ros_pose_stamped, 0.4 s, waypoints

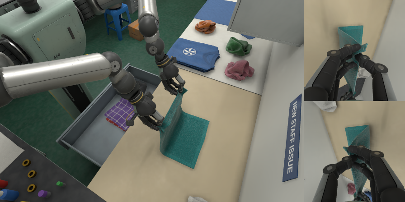R 680 -84 998, 53 4 -85, -85 3 -53, 0, tips 0 -3 142, 23 -4 141, 0 14 148, -23 0 144. L 676 120 995, 53 -4 -85, 85 3 53, 2, tips 0 10 145, 23 4 144, 0 -10 148, -23 1 144. Base. Camera 832 -357 1592, -32 49 -81, 87 49 -4
right_pose: {position: {x: 0.6796, y: -0.0836, z: 0.9982}, orientation: {x: -0.672, y: 0.686, z: -0.180, w: 0.211}}
right_gripper: {position: 0.0000}
right_thumb: {thumb_x: 0.0000, thumb_y: -0.0026, thumb_z: 0.1420}
right_index: {index_x: 0.0230, index_y: -0.0040, index_z: 0.1414}
right_middle: {middle_x: 0.0000, middle_y: 0.0144, middle_z: 0.1479}
right_ring: {ring_x: -0.0230, ring_y: 0.0004, ring_z: 0.1436}
left_pose: {position: {x: 0.6760, y: 0.1201, z: 0.9949}, orientation: {x: 0.673, y: 0.687, z: 0.178, w: 0.209}}
left_gripper: {position: 0.0022}
left_thumb: {thumb_x: 0.0000, thumb_y: 0.0100, thumb_z: 0.1450}
left_index: {index_x: 0.0230, index_y: 0.0041, index_z: 0.1443}
left_middle: {middle_x: 0.0000, middle_y: -0.0099, middle_z: 0.1480}
left_ring: {ring_x: -0.0230, ring_y: 0.0009, ring_z: 0.1439}
base: {forward: 0.0000, left: 0.0000, turn_left: 0.000}

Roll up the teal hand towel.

right_pose: {position: {x: 0.6481, y: -0.0828, z: 0.9667}, orientation: {x: -0.682, y: 0.694, z: -0.146, w: 0.178}}
right_thumb: {thumb_x: 0.0000, thumb_y: 0.0125, thumb_z: 0.1322}
right_index: {index_x: 0.0230, index_y: -0.0038, index_z: 0.1415}
right_middle: {middle_x: 0.0000, middle_y: -0.0045, middle_z: 0.1407}
right_ring: {ring_x: -0.0230, ring_y: -0.0049, ring_z: 0.1410}
left_pose: {position: {x: 0.6437, y: 0.1203, z: 0.9633}, orientation: {x: 0.684, y: 0.694, z: 0.142, w: 0.173}}
left_gripper: {position: 0.0000}
left_thumb: {thumb_x: 0.0000, thumb_y: -0.0065, thumb_z: 0.1366}
left_index: {index_x: 0.0230, index_y: 0.0084, index_z: 0.1421}
left_middle: {middle_x: 0.0000, middle_y: 0.0034, middle_z: 0.1428}
left_ring: {ring_x: -0.0230, ring_y: 0.0040, ring_z: 0.1423}
base: {forward: -0.0006, left: 0.0001, turn_left: 0.000}
